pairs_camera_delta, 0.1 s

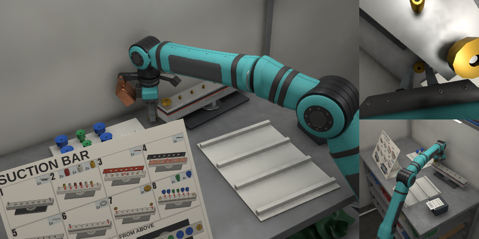R -88 -16 1439, 4 81 58, 4 58 -81, 27. Base. Camera 849, -4 -81 -59

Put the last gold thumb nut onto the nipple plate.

position x=-1 y=-6 z=-5 rotation rx=+0.0 ry=+0.0 rz=+0.1 grip=-26 | base forward=+0 left=+0 turn_left=+0.0
